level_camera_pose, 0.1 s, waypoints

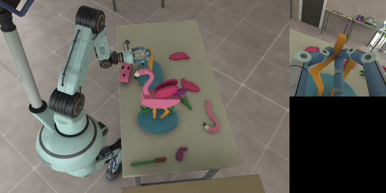R 9 1005 952, 98 1 20, 20 19 -96, 7, tips 0 -16 146, 9 6 143, -5 5 143. Base. Camera 1201, -1 84 54, 100 1 0
R502751488598501520520519404007t500500500i500500500m500500500 B500500500

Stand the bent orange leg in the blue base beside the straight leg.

R503754488598502520520518404019t500535474i486478484m507476487
